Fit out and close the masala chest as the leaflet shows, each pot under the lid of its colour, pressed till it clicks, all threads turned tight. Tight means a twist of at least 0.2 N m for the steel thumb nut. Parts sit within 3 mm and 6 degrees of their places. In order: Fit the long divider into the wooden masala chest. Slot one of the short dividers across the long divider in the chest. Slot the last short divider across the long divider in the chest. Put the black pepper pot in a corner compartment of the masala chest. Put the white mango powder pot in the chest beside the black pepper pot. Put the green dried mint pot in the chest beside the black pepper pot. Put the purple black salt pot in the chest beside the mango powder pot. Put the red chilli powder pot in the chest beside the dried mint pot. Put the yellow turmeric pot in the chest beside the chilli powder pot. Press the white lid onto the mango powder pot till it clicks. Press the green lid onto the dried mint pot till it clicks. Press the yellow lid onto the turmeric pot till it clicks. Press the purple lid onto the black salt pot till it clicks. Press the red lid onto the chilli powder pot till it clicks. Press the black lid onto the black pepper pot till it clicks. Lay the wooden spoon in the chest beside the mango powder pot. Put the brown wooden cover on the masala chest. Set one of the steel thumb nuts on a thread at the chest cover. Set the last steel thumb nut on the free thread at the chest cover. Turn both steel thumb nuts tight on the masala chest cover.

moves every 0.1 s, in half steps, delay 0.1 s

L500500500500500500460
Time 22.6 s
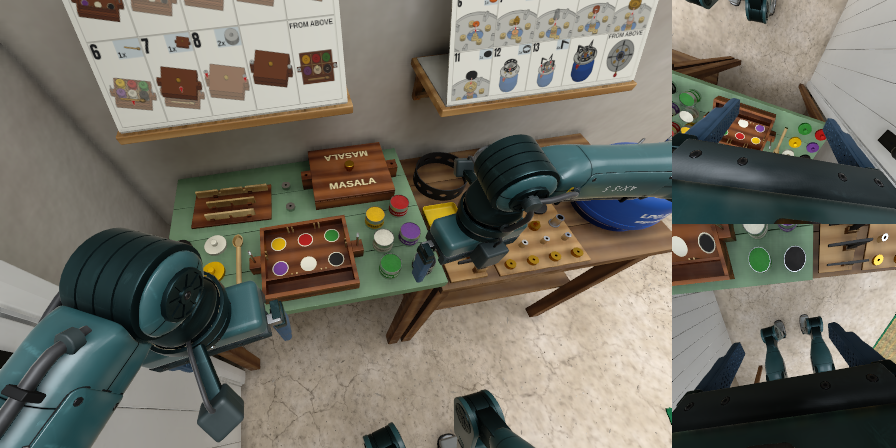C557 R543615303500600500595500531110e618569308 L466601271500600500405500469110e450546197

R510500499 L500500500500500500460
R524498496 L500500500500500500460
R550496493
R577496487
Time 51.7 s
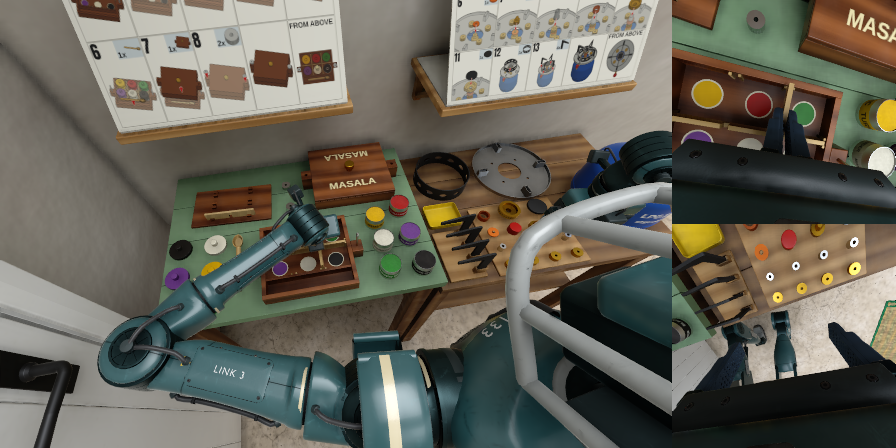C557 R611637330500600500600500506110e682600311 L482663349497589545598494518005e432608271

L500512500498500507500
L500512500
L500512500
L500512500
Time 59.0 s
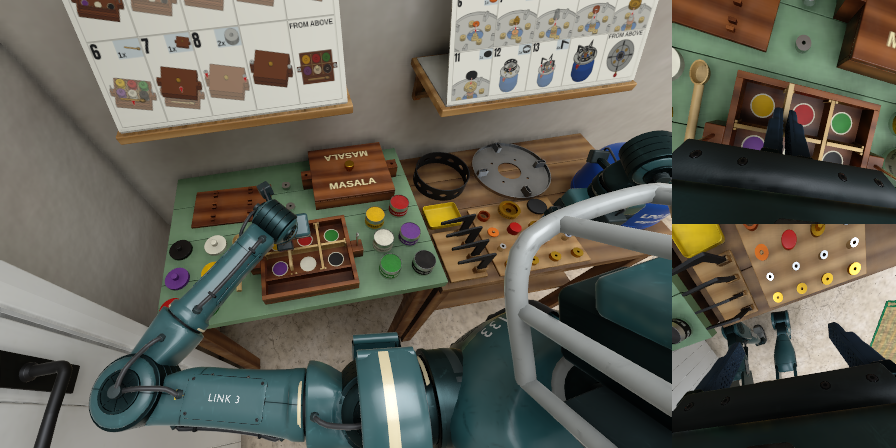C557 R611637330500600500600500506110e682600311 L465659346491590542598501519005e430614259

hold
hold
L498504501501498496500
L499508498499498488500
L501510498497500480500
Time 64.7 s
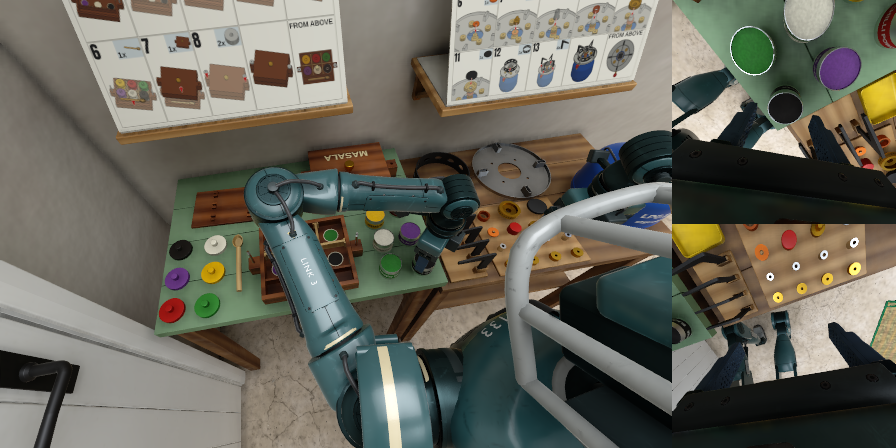C557 R611637330500600500600500507110e682600311 L547658331500600500557500582069e473593322

L500500500500500500500
hold
L499502502
L501510502
L501520502
L501524502
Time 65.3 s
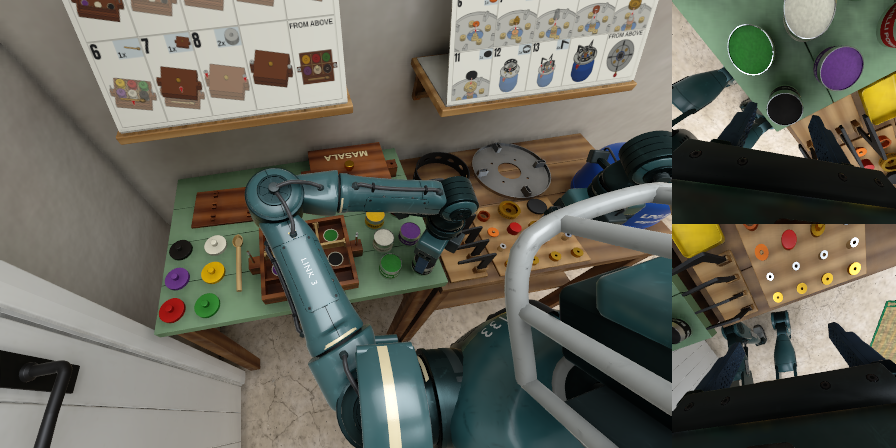C557 R611637330500600500600500506110e682600311 L547659331500600500557500582069e474594323

L500524500
L500522500
L500518500
L500510500
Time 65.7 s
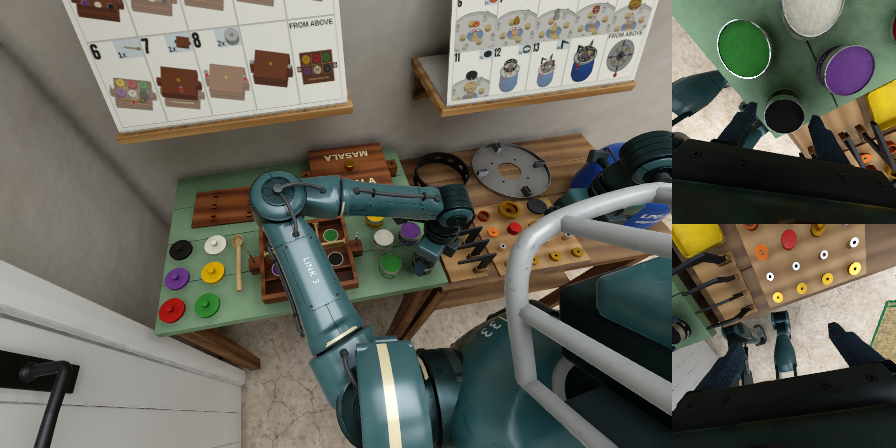C557 R611637330500600500600500506110e682600311 L547664331500600500557500582069e474597324

hold
hold
L500500500500500500474
hold
hold
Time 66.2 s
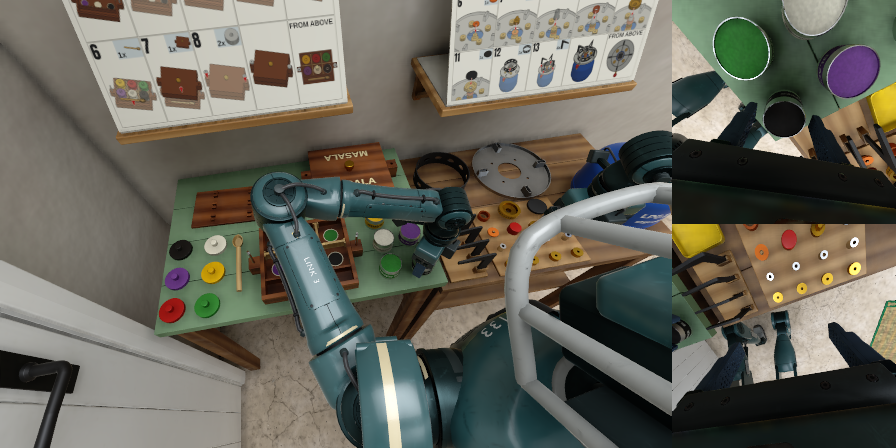C557 R611637330500600500600500506110e682600311 L547665331500600500557500582067e474597324

hold
hold
hold
hold
L500500500500500500490
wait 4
L498476501
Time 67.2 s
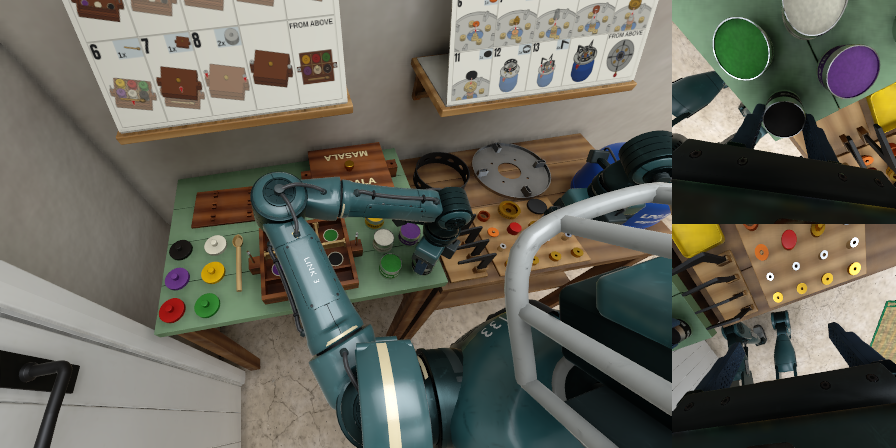C557 R611637330500600500600500506110e682600311 L547666331500600500557500582050e474597324

L492448500
L476430502
L460426505e461466465
L438434507e444474453
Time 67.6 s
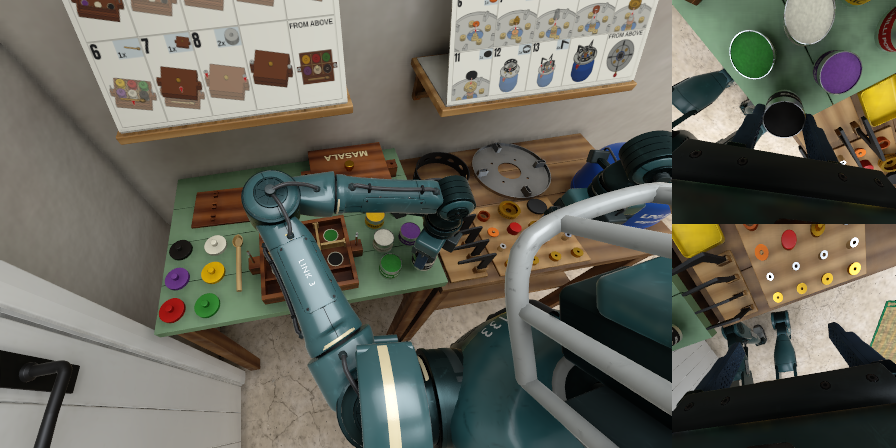C557 R611637330500600500600500506110e682600311 L545656331500600500557500582050e471594321

L419446507e432490446
L405460509e428504441
L401468508e428510434
L399472509e437516434
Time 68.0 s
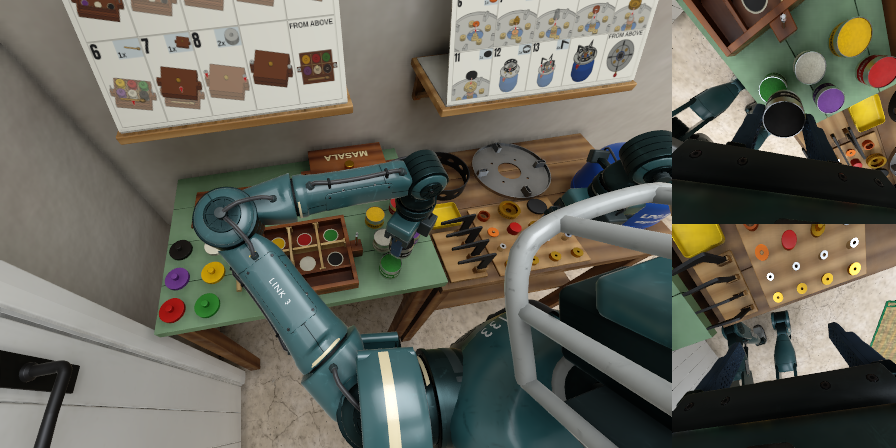C557 R611637330500600500600500507110e682600311 L528644333500600500557500582050e457591310

L397474511e445516434
L397480511
L401492510
L421530507
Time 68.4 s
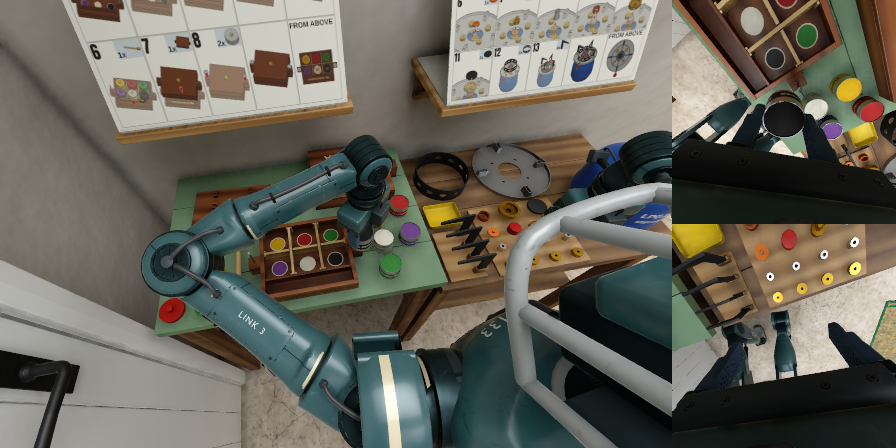C557 R611637330500600500600500507110e682600311 L506638335500600500557500582050e443595295

L446568506499498504500
L472576503
L490562501
L498534501
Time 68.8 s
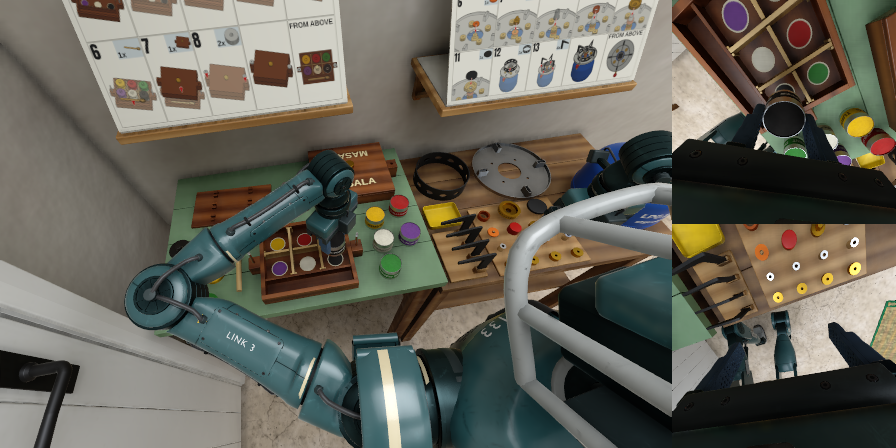C557 R611637330500600500600500506110e682600311 L493649336499600499557501582050e438603287

hold
hold
hold
L502512499501500498500
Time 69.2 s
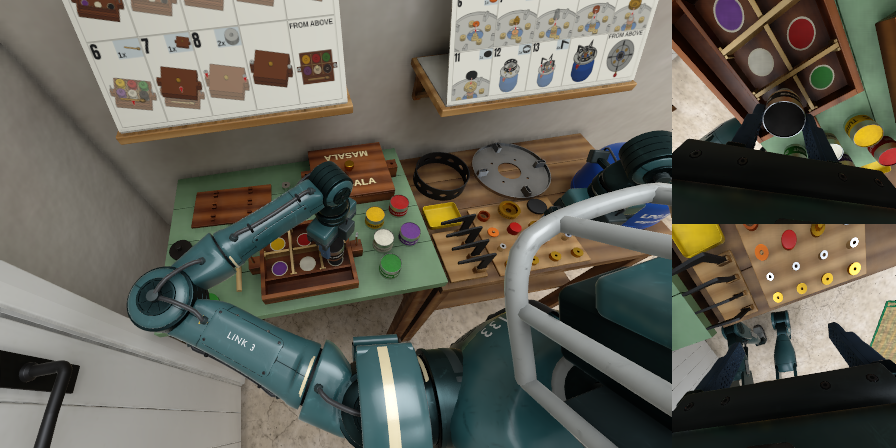C557 R611637330500600500600500506110e682600311 L493654336498600500557501582050e437604287

L504524499
L502534499
L502536501e501504502
L500528500
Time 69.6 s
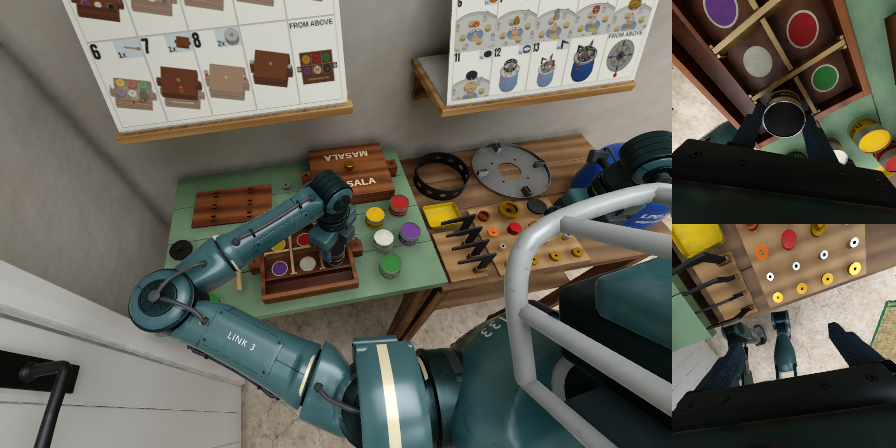C557 R611637330500600500600500507110e682600311 L493660336499600500557500582050e437606287

L500516500500502500510
L500508500500500500507
L500502500500500500500
L500500500
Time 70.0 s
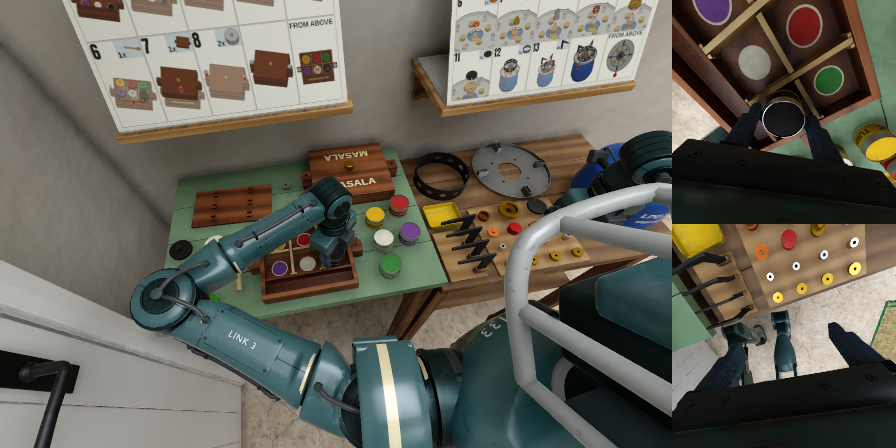C557 R611637330500600500600500507110e682600311 L494663336499600500557500582057e437606287

hold
hold
L500486500
L502466501
L507442502
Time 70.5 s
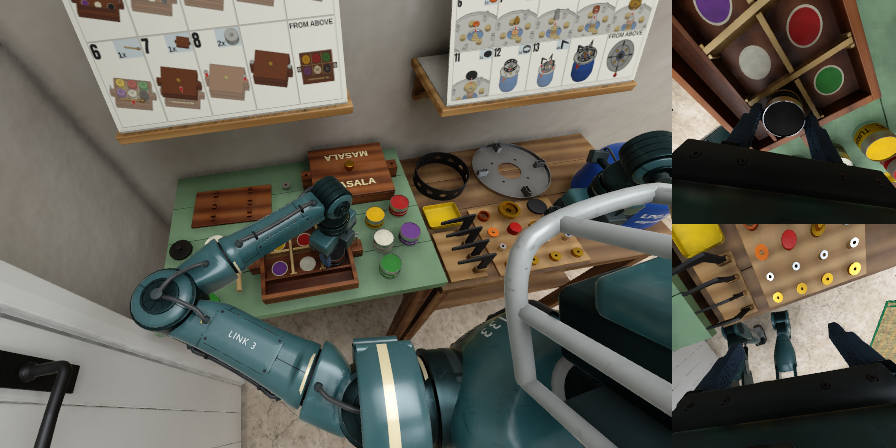C557 R611637330500600500600500507110e682600311 L493662336499600500557500582057e437606287

L516426504500500500511
L543434513
L570456522e541460561
L589484530e553464575
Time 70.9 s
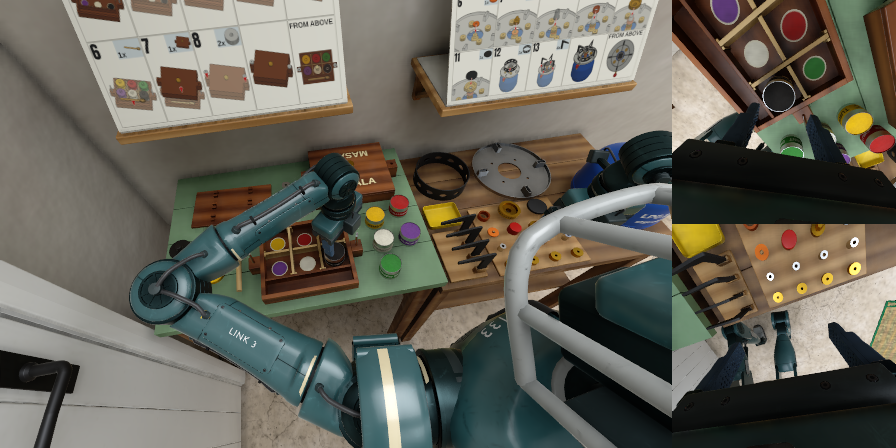C557 R611637330500600500600500506110e682600311 L498648337500600500557500582067e440601291

L596504532e561478579
L591528531e562492575
L578544529e556502562
L548552516
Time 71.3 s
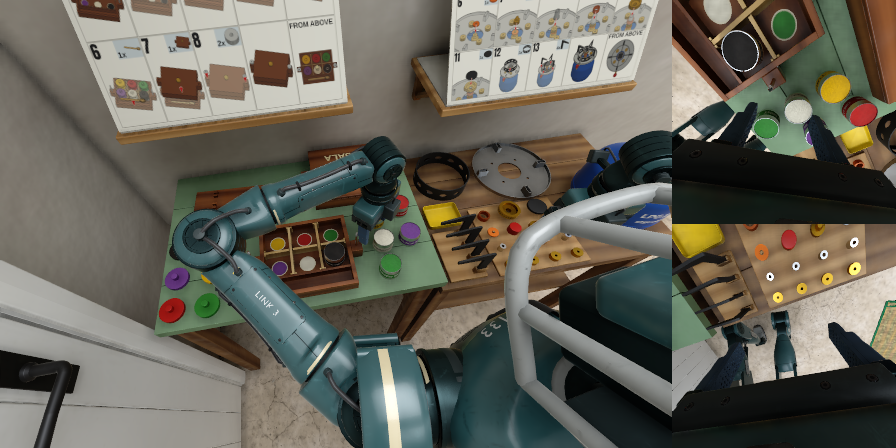C557 R611637330500600500600500506110e682600311 L518648344499600500557501582068e453596308

L519552507
L502534501
L500512500
hold
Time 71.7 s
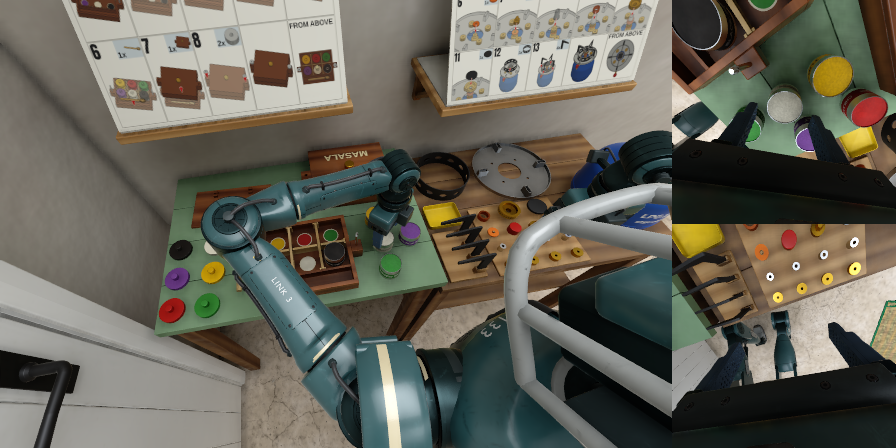C557 R611637330500600500600500507110e682600311 L524658346499600500557500582068e457599313

hold
L500508500499500498500
L500518500
L498524501
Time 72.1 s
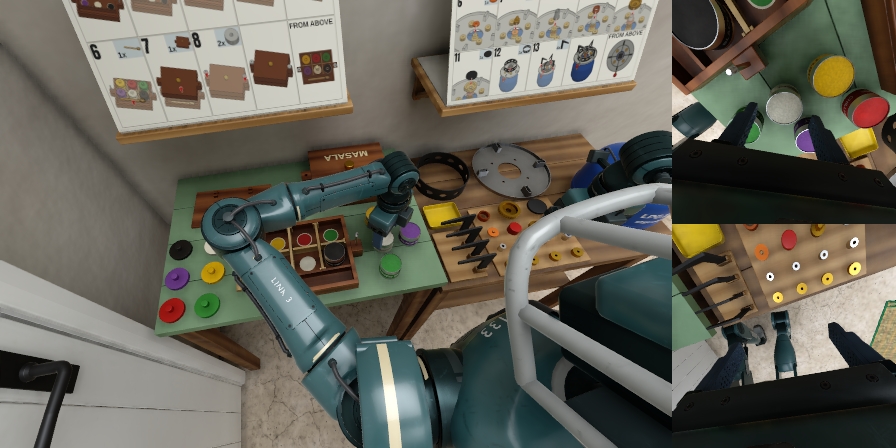C557 R611637330500600500600500507110e682600311 L525659346500600500557500582068e457599313

L501526502
L501524502
L500518500
L499510498
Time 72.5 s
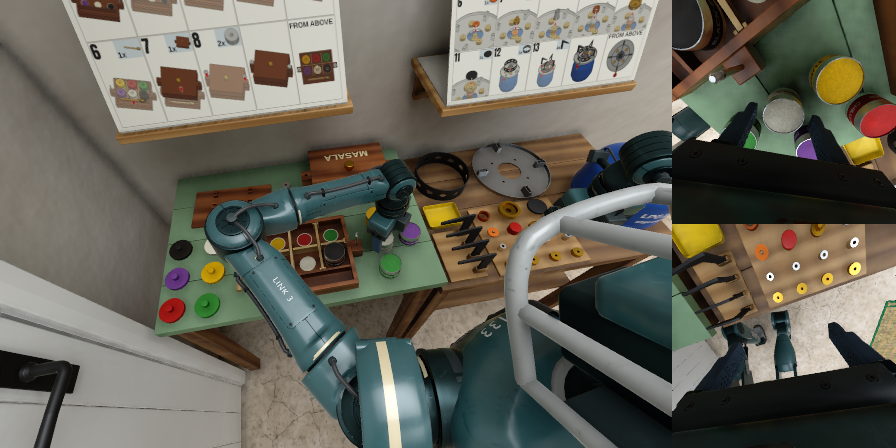C557 R611637330500600500600500506110e682600311 L524665347500600500557500582068e457602314

hold
hold
L500500500500500500475
hold
hold
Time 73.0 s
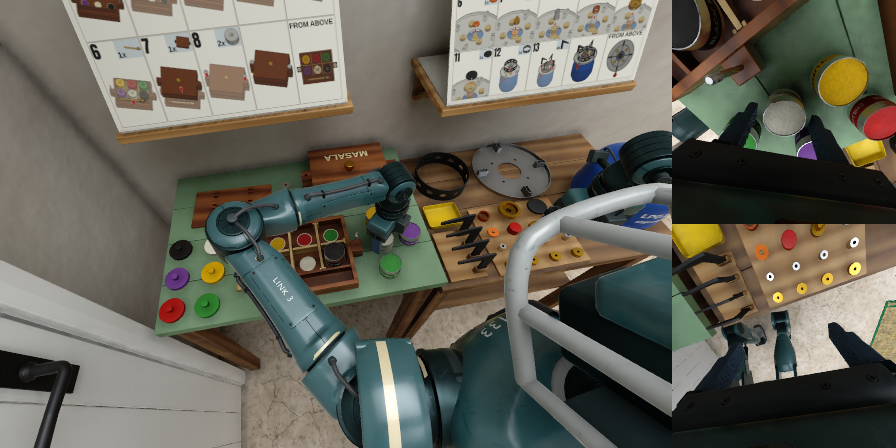C557 R611637330500600500600500506110e682600311 L524665346500600500557500582062e457603314

hold
hold
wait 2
L501500502500500500490
hold
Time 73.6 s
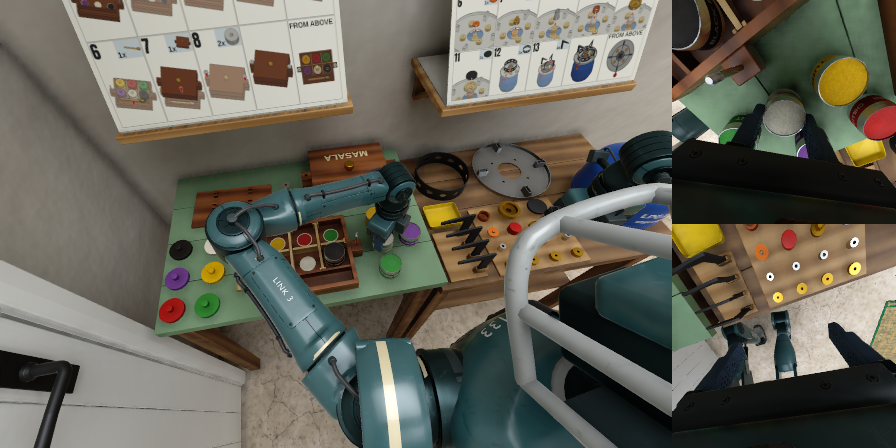C557 R611637330500600500600500506110e682600311 L524665346500600500557500582050e457603314

L500500500
hold
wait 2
L500488500
L500472500
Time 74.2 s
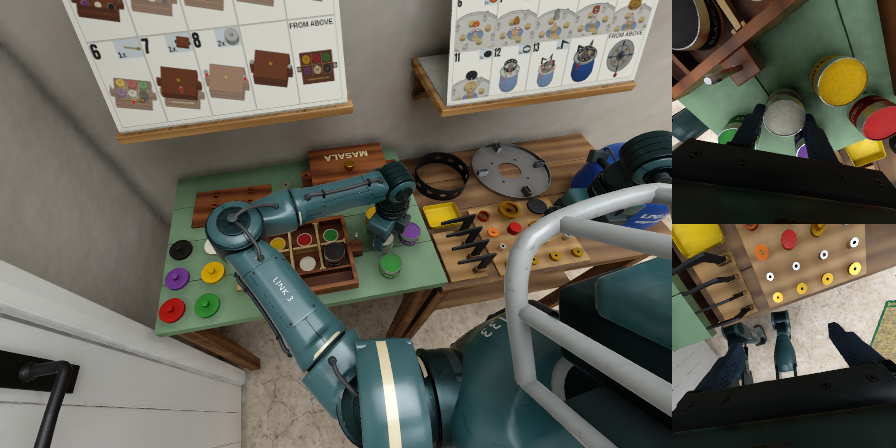C557 R611637330500600500600500506110e682600311 L524665346500600500557500582050e457603314

L498450501e500474494
L498430499e502464491
L493420498e496466486
L482420495e493468481
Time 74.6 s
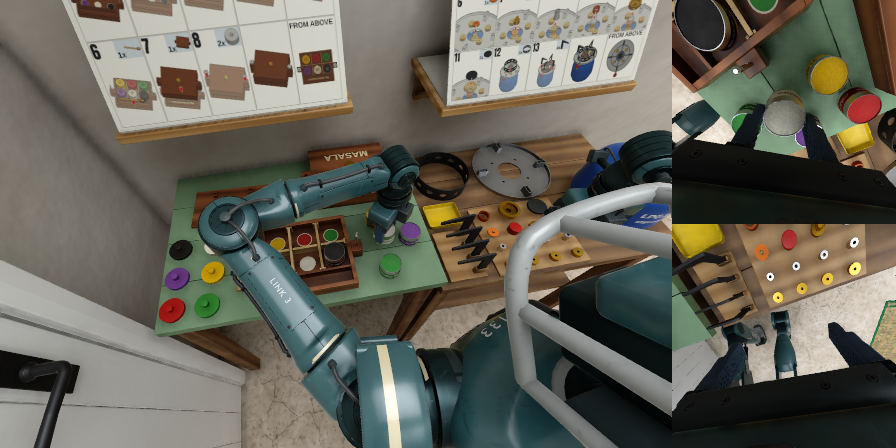C557 R611637330500600500600500507110e682600311 L524653346500600500557500582050e457598312

L462428490
L440442483
L421468476
L408488473
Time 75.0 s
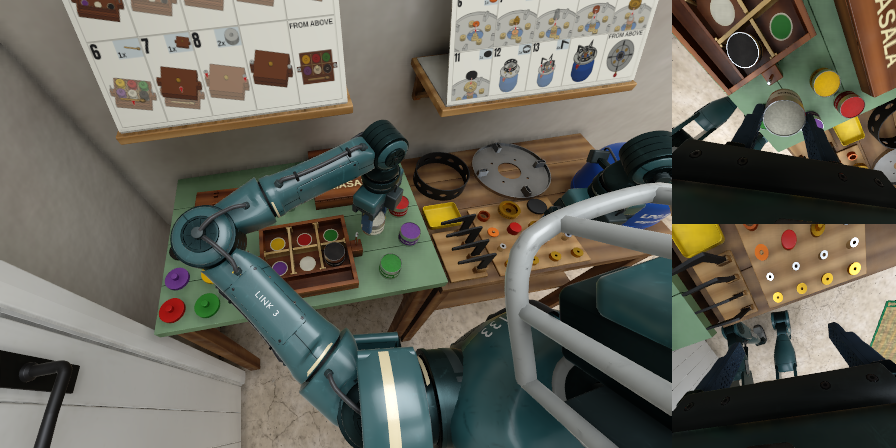C557 R611637330500600500600500506110e682600311 L514639343501600500557500582050e452593305

L403500472
L403504472e450524422
L405508472e456526421
L408514473501500502500e463532425
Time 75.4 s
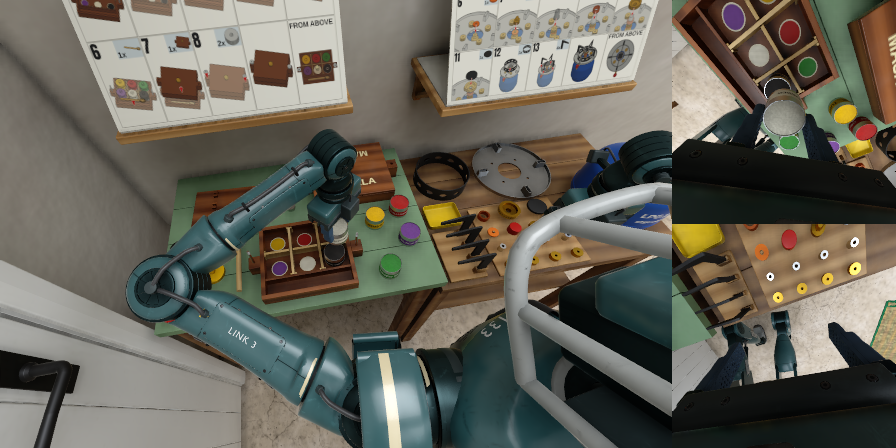C557 R611637330500600500600500507110e682600311 L493639337501600500557500582050e440598289

L421536478e472536435
L440558483e479536446
L466562490e489524466
L486550495e493518481
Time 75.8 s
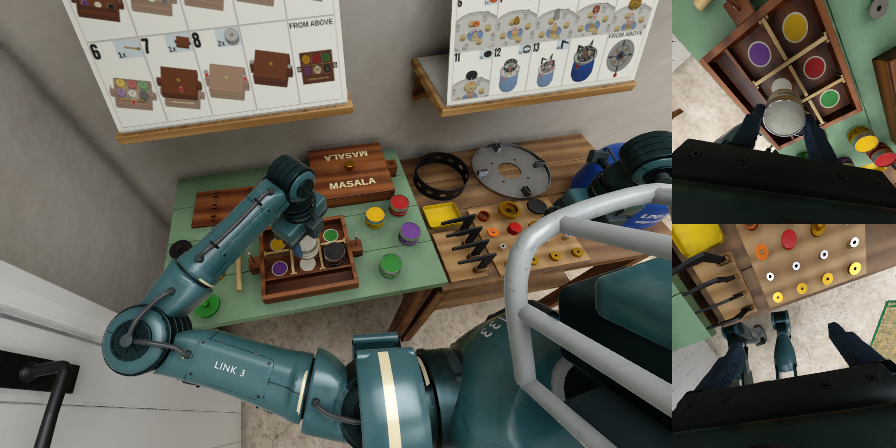C557 R611637330500600500600500506110e682600311 L477648332500600500557500582050e433606275

L498528499e499510496
hold
hold
hold
L500512500
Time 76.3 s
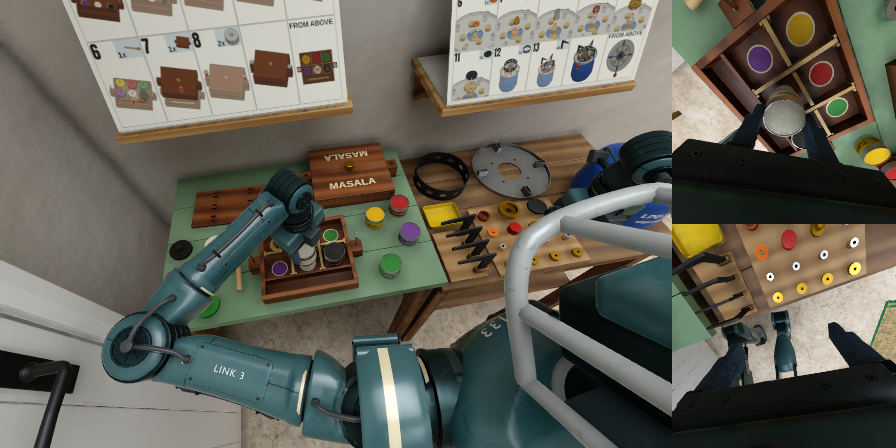C557 R611637330500600500600500506110e682600311 L477654332500600500557500582050e432608272

L500524500
L500534500
L500536500
L500530500
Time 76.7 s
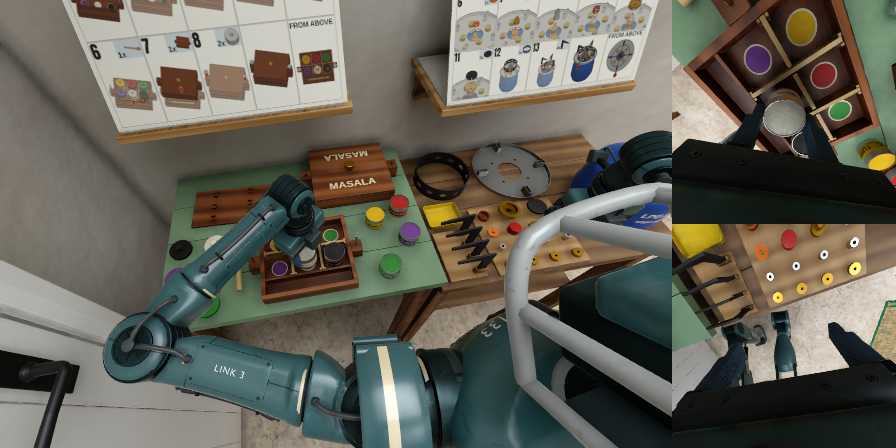C557 R611637330500600500600500507110e682600311 L477658332500600500557500582050e432609272

L500518500499500498510
L500508500499500498507
L500502500500500500500
hold
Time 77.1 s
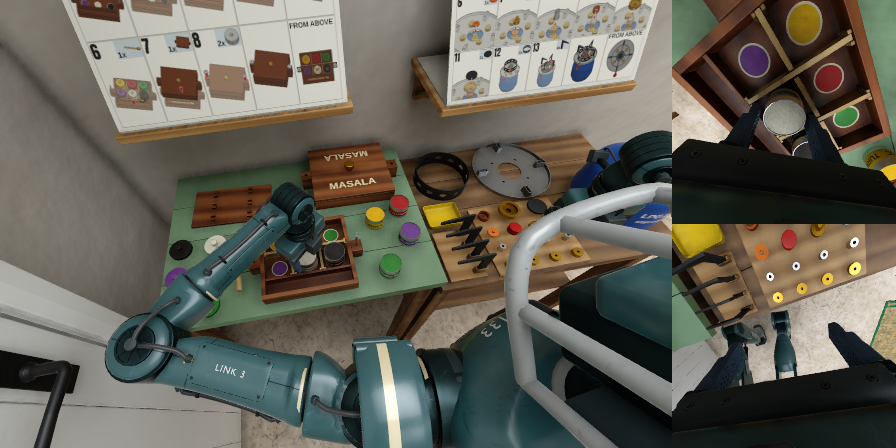C557 R611637330500600500600500507110e682600311 L477663332501600500557500582057e432611272

L500500500
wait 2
L500488500
L503474497
L523466485
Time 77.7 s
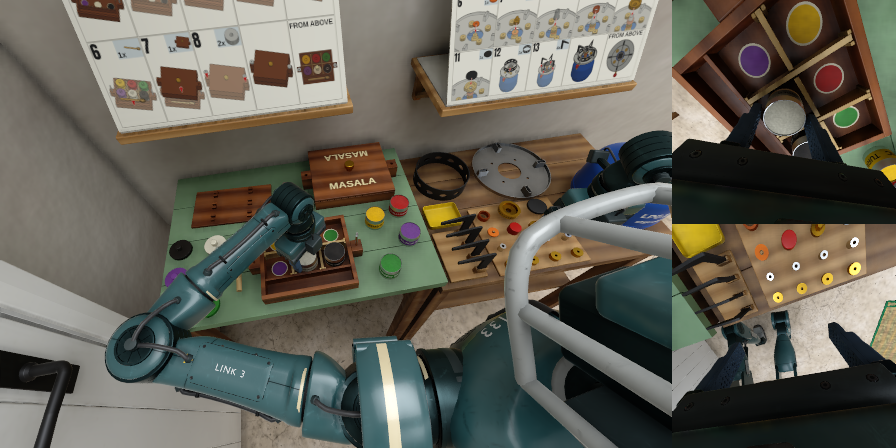C557 R611637330500600500600500506110e682600311 L477662332500600500557500582057e432610272

L545466473500500500511
L570478469
L587492470e514476546
L596500478e524470564
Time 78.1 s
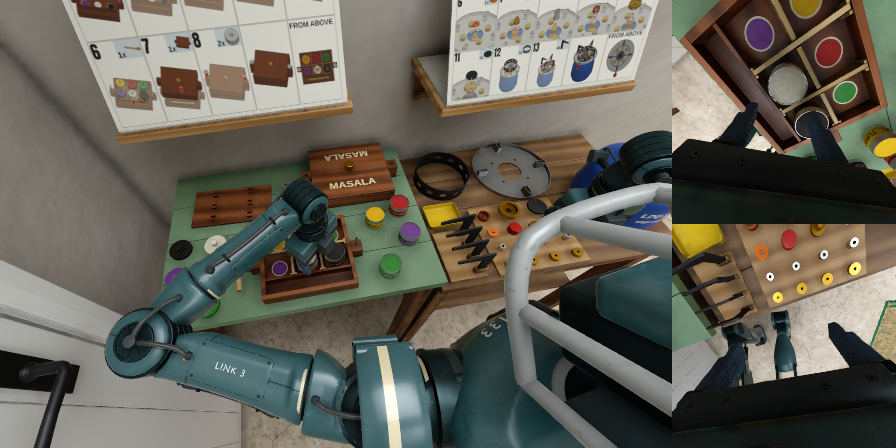C557 R611637330500600500600500506110e682600311 L486655328500600500557500582068e433608275

L599500490e534468580
L598500501
L598500509500500500500
L595500516
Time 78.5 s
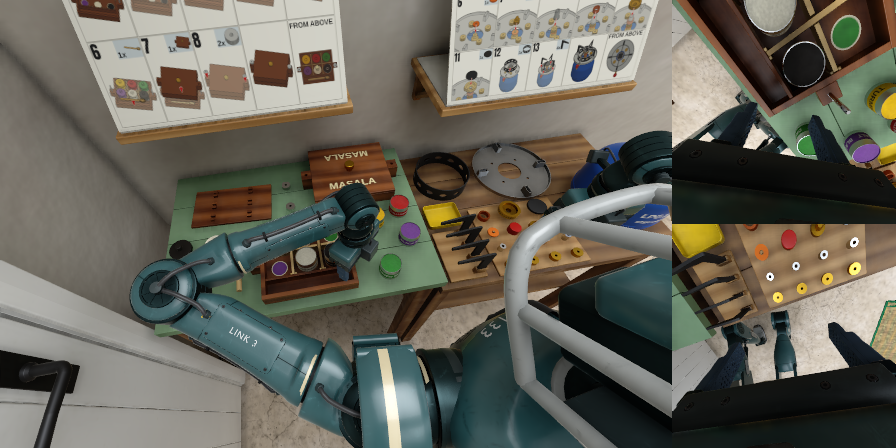C557 R611637330501600500600500506110e682600311 L507655325500600500557500582068e440602292

L588502518
L561512512
L533520506
L513514503
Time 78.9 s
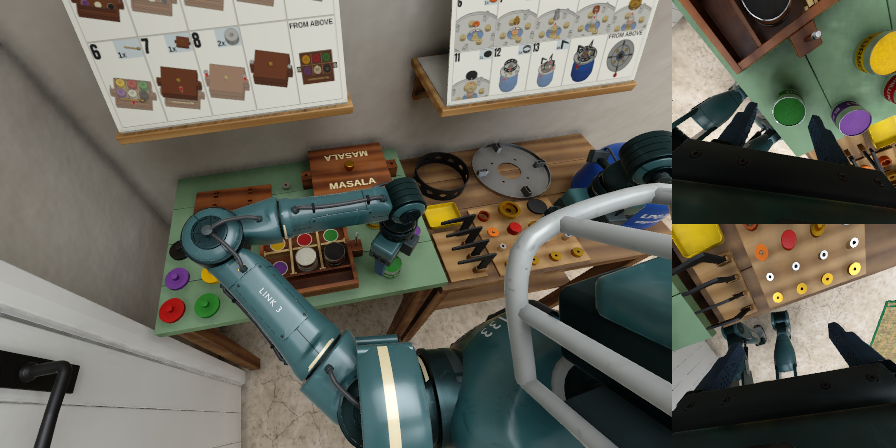C557 R611637330500600500600500506110e682600311 L525656328499600500557500582068e453598309

hold
hold
hold
L501510502e500498500
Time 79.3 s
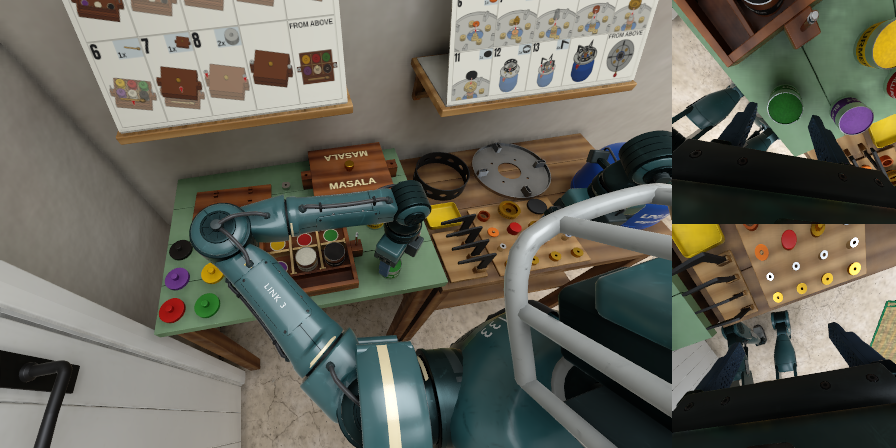C557 R611637330500600500600500507110e682600311 L527658328500600500557500582068e454599310

L502520501
L502522501
L502524499
L500522500
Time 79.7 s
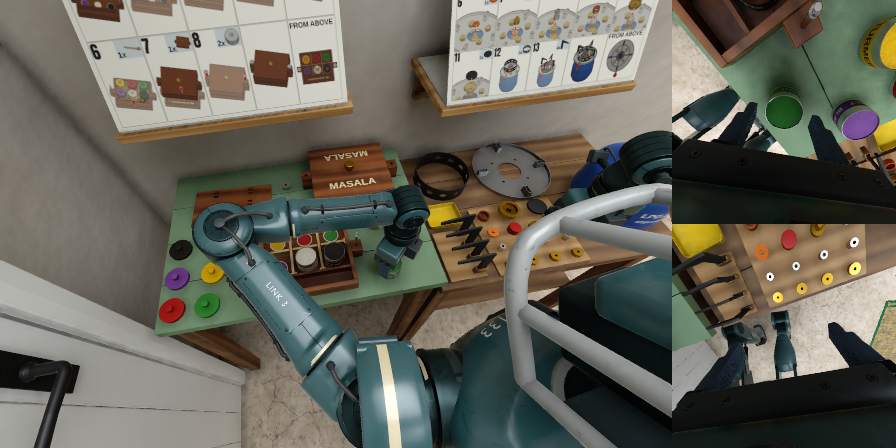C557 R611637330500600500600500506110e682600311 L527662329500600500557500582068e455599311

L500518500
L500510500
hold
hold
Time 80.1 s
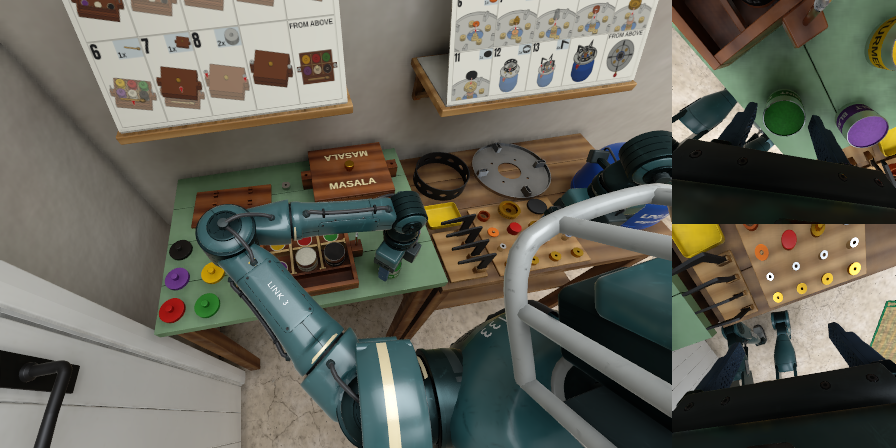C557 R611637330500600500600500506110e682600311 L527665329500600500557500582068e455601311

L500500500500500500474
hold
hold
hold
hold
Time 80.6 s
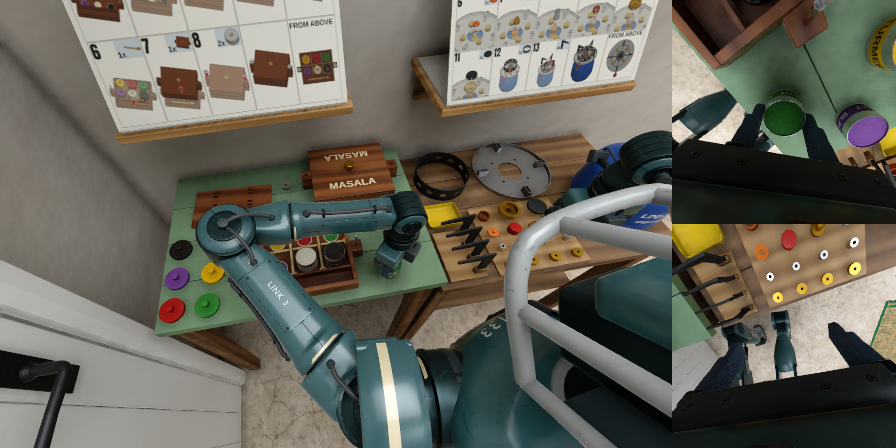C557 R611637330500600500600500506110e682600311 L527665329500600500557500582050e455601311

hold
hold
L500500500500500500490
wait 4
L500486500
L500470500
L499446502
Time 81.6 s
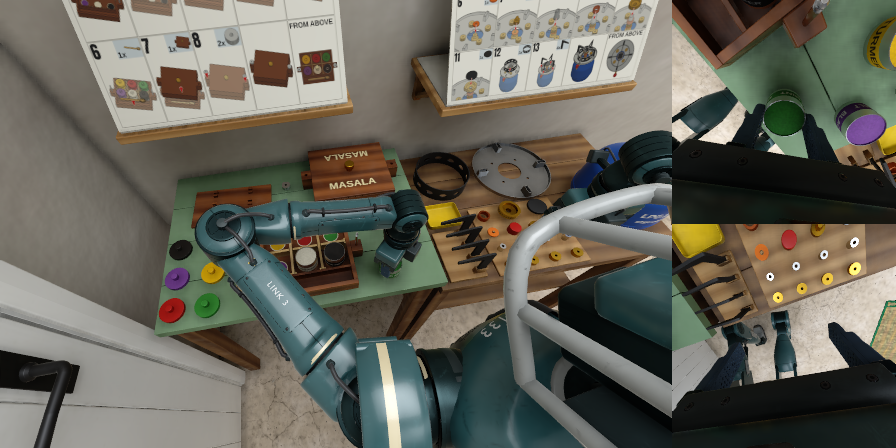C557 R611637330500600500600500506110e682600311 L527663329500600500557500582050e455601311

L497424503
L491414506e498462484
L478416512e492464477
L456434528e479480468
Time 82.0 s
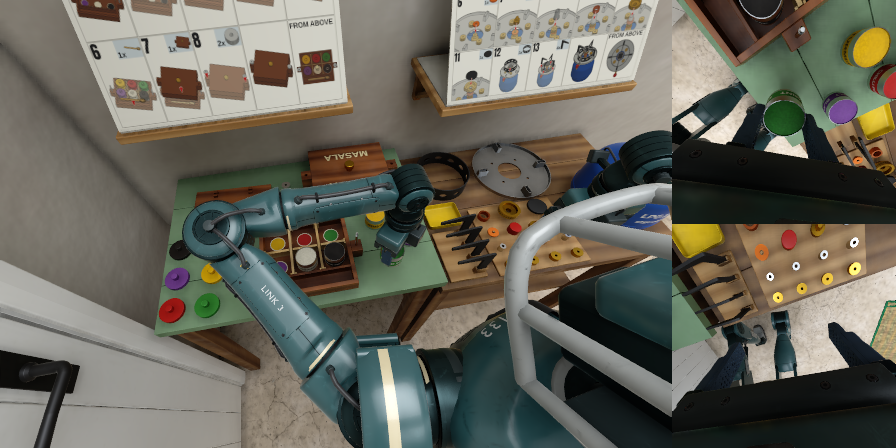C557 R611637330500600500600500507110e682600311 L526647330500600500557500582050e454595309

L433456543
L419476553
L414490556
L410498559
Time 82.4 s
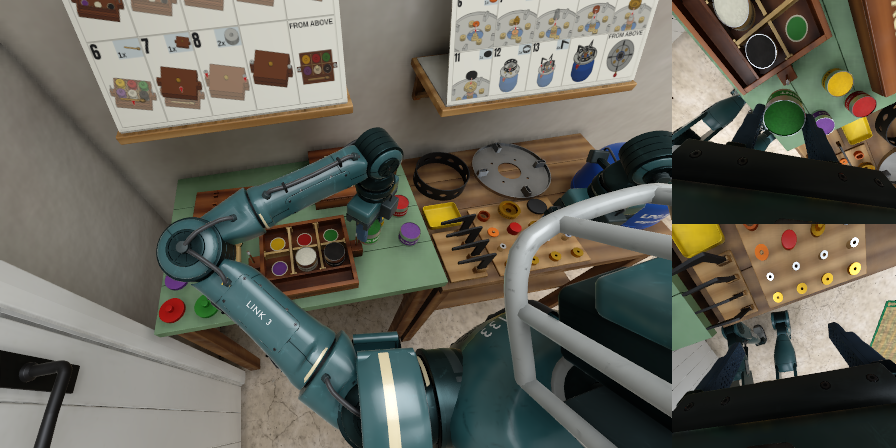C557 R611637330500600500600500506110e682600311 L511638339501600500557500582050e448594301

L412508559
L426536549e485516483
L444564538501500502500e486522487
L467568523
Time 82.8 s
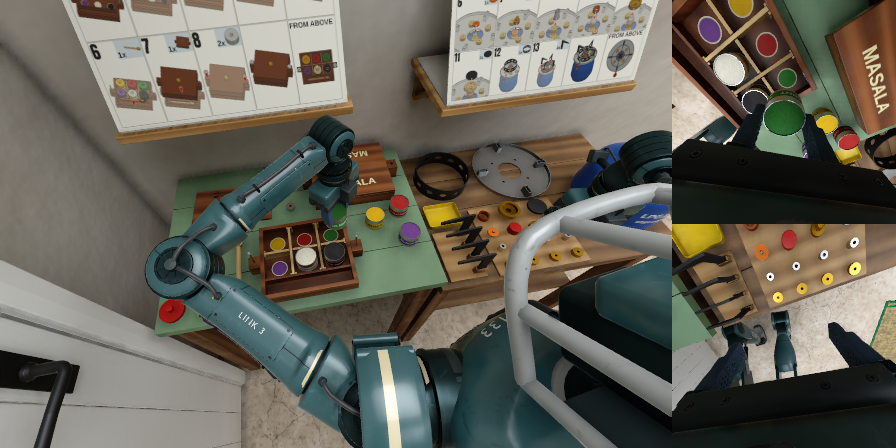C557 R611637330500600500600500506110e682600311 L493643350500600499557500582050e443598296

L486560510
L499534502
L502512499
hold
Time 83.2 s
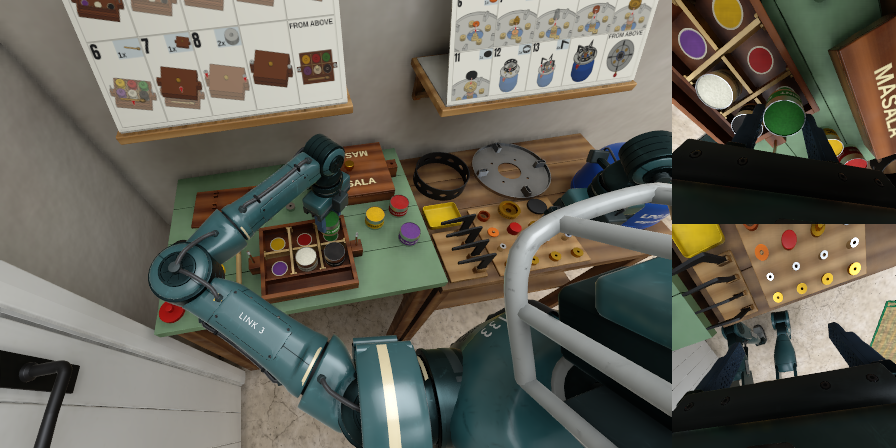C557 R611637330500600500600500506110e682600311 L490653353500600500557500582050e442603296

hold
L500510500
L501524502
L500534500499500498500
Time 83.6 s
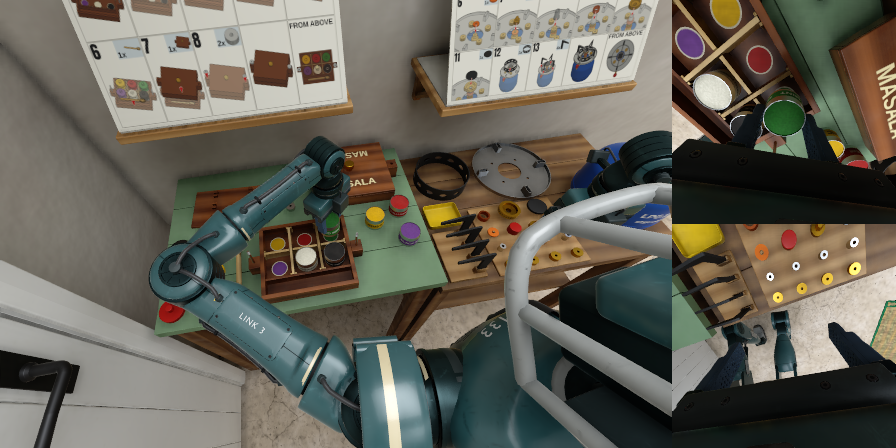C557 R611637330500600500600500506110e682600311 L491655353500600500557500582050e442603296

L500536500
L500528500
L502518499500500500510
L500508500500500500507
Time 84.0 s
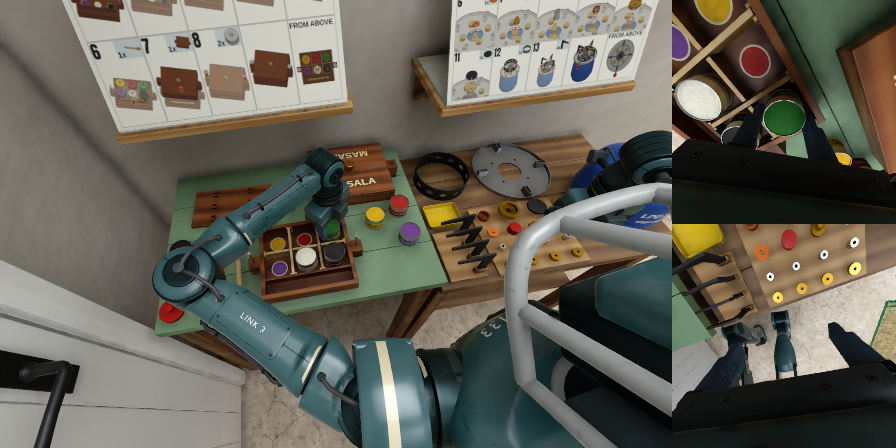C557 R611637330500600500600500506110e682600311 L491662353500600500557500582050e442606296

L500502500
hold
L500500500
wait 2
L500488500
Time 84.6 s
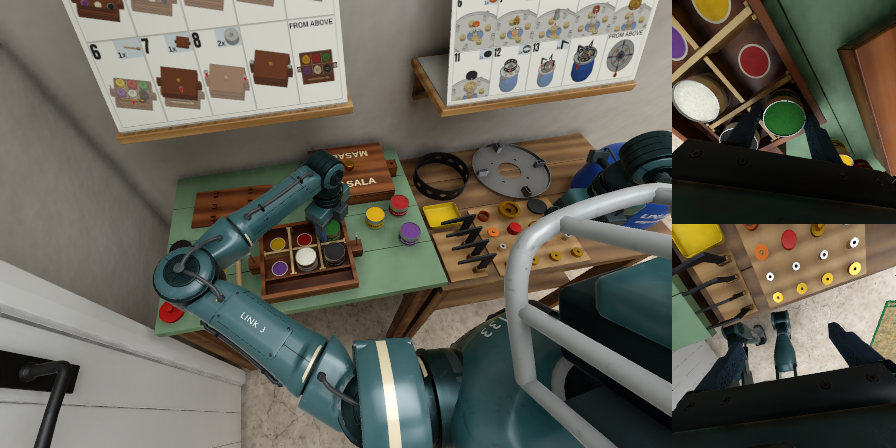C557 R611637330500600500600500507110e682600311 L491663353500600500557500582057e442607296

L505474503501498502500
L525462514503496503500
L548462524503492505511e532472541
L572474528504488507500e549470559
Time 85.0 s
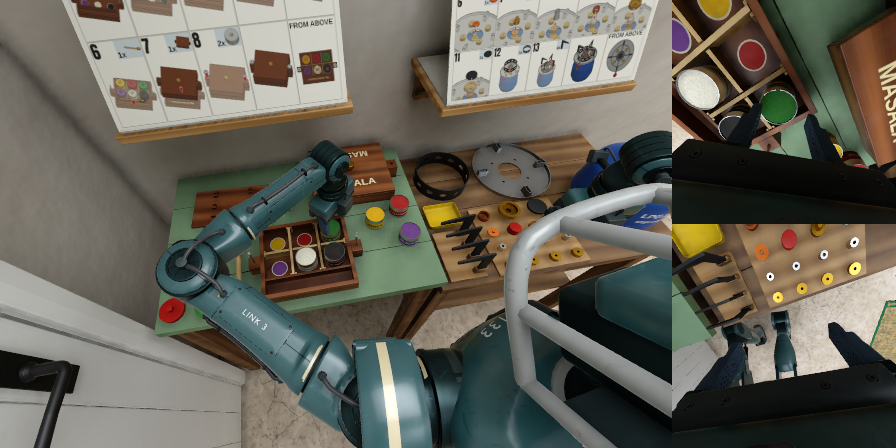C557 R611637330500600500600500506110e682600311 L494657355499600501555500583057e443605298

L588488528504486507500e559478567
L596498518503486503500e563486564
L601500504501486502500e563486556
L600500487499484498500e558488546
